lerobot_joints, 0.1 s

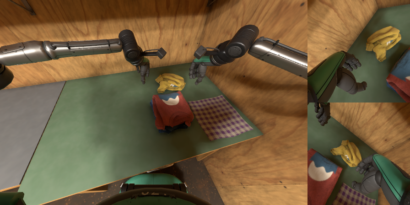R joints 85 62 -72 114 65 -70 41, 532 -194 990, 0 1 -100, 98 22 0, 29, tips 15 25 124, 21 69 125, 4 69 125, -12 70 122, -28 71 110. L joints 105 33 -100 97 64 -64 62, 577 44 964, -2 0 -100, -99 17 2, 47, tips 15 -16 124, 21 -77 126, 4 -78 125, -13 -78 122, -27 -80 110. Torso joints 244. Base. Head 0 43. Camera 136 0 1291, 64 0 -77, 0 -100 0
{"right_j1.pos": 85.2, "right_j2.pos": 62.1, "right_j3.pos": -72.3, "right_j4.pos": 114.1, "right_j5.pos": 64.6, "right_j6.pos": -69.5, "right_j7.pos": 40.7, "right_grip.pos": 30, "right_thumb_x.pos": 14.8, "right_thumb_y.pos": 24.8, "right_thumb_z.pos": 124.3, "right_index_x.pos": 20.9, "right_index_y.pos": 69.0, "right_index_z.pos": 125.3, "right_middle_x.pos": 4.2, "right_middle_y.pos": 68.7, "right_middle_z.pos": 125.3, "right_ring_x.pos": -12.4, "right_ring_y.pos": 69.6, "right_ring_z.pos": 121.7, "right_little_x.pos": -27.7, "right_little_y.pos": 71.5, "right_little_z.pos": 109.6, "left_j1.pos": 105.1, "left_j2.pos": 32.6, "left_j3.pos": -99.7, "left_j4.pos": 96.8, "left_j5.pos": 64.4, "left_j6.pos": -64.3, "left_j7.pos": 62.4, "left_grip.pos": 49, "left_thumb_x.pos": 14.7, "left_thumb_y.pos": -16.1, "left_thumb_z.pos": 124.4, "left_index_x.pos": 20.9, "left_index_y.pos": -77.3, "left_index_z.pos": 125.5, "left_middle_x.pos": 4.0, "left_middle_y.pos": -78.0, "left_middle_z.pos": 125.4, "left_ring_x.pos": -12.7, "left_ring_y.pos": -78.3, "left_ring_z.pos": 121.6, "left_little_x.pos": -27.5, "left_little_y.pos": -80.2, "left_little_z.pos": 109.7, "t1.pos": 244.0, "forward.pos": 0.0, "left.pos": 0.0, "turn_left.pos": 0.0, "pan.pos": -0.1, "tilt.pos": 42.9}

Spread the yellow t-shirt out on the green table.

{"right_j1.pos": 85.1, "right_j2.pos": 62.1, "right_j3.pos": -72.4, "right_j4.pos": 114.0, "right_j5.pos": 64.6, "right_j6.pos": -69.4, "right_j7.pos": 40.7, "right_grip.pos": 30, "right_thumb_x.pos": 15.0, "right_thumb_y.pos": 24.0, "right_thumb_z.pos": 124.2, "right_index_x.pos": 21.3, "right_index_y.pos": 69.5, "right_index_z.pos": 125.6, "right_middle_x.pos": 4.1, "right_middle_y.pos": 69.0, "right_middle_z.pos": 125.2, "right_ring_x.pos": -12.9, "right_ring_y.pos": 69.1, "right_ring_z.pos": 122.0, "right_little_x.pos": -27.5, "right_little_y.pos": 70.8, "right_little_z.pos": 109.6, "left_j1.pos": 103.7, "left_j2.pos": 28.7, "left_j3.pos": -99.9, "left_j4.pos": 88.3, "left_j5.pos": 67.7, "left_j6.pos": -58.2, "left_j7.pos": 52.7, "left_grip.pos": 49, "left_thumb_x.pos": 14.9, "left_thumb_y.pos": -15.8, "left_thumb_z.pos": 124.4, "left_index_x.pos": 20.9, "left_index_y.pos": -77.5, "left_index_z.pos": 125.5, "left_middle_x.pos": 4.0, "left_middle_y.pos": -78.1, "left_middle_z.pos": 125.4, "left_ring_x.pos": -12.7, "left_ring_y.pos": -78.5, "left_ring_z.pos": 121.6, "left_little_x.pos": -27.5, "left_little_y.pos": -80.4, "left_little_z.pos": 109.7, "t1.pos": 244.6, "forward.pos": 0.1, "left.pos": 0.0, "turn_left.pos": 0.0, "pan.pos": -0.2, "tilt.pos": 43.0}
